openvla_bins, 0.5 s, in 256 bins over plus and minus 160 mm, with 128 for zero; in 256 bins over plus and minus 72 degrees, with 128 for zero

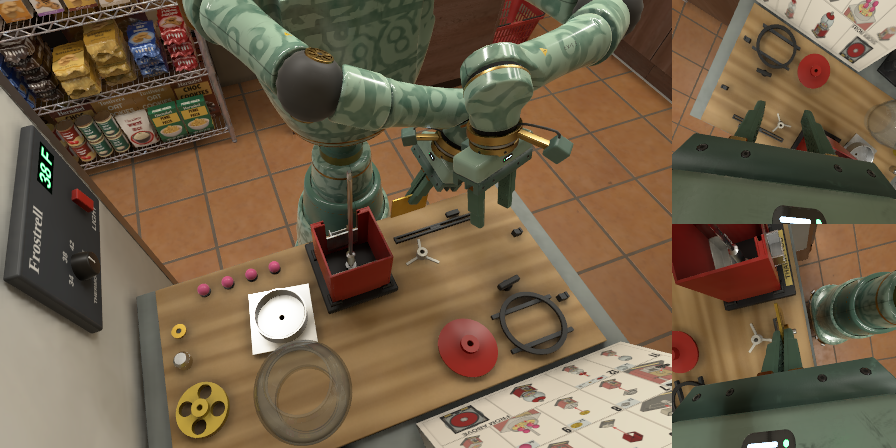R 155 -55 820, -35 62 70, -33 -78 53, 3. L 243 -23 642, 22 73 65, -80 51 -30, 51. Base. Camera 792, -4 -55 -84

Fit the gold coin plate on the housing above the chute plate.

63 106 74 128 128 128 0 128 128 128 128 128 128 119 128 128 128
